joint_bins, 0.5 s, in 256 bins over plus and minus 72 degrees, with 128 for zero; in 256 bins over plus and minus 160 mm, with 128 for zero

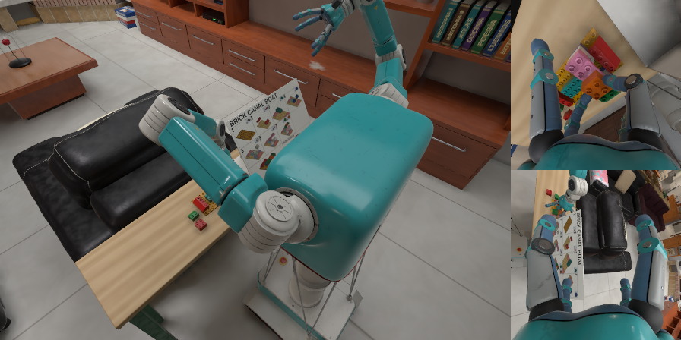R joints 37 80 24 118 -61 85 -89, 356 -307 504, 48 69 -54, 82 -58 -1, 126, tips 0 -73 123, 72 0 123, 0 72 123, -72 0 123. L joints 109 23 -121 90 -56 48 -29, 425 63 88, -10 0 -100, -7 -100 1, 25, tips 0 22 122, 81 0 120, 0 -17 122, -81 0 120. Torso joints 450. Base. Camera -119 489 858, 45 -50 -74, -76 -65 -2

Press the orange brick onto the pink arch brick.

128 128 128 128 128 128 128 255 128 128 128 128 128 128 128 128 128 128 128 128 125 126 127 126 127 127 128 21 128 128 128 128 128 128 128 128 128 128 128 128 128 128 128 128
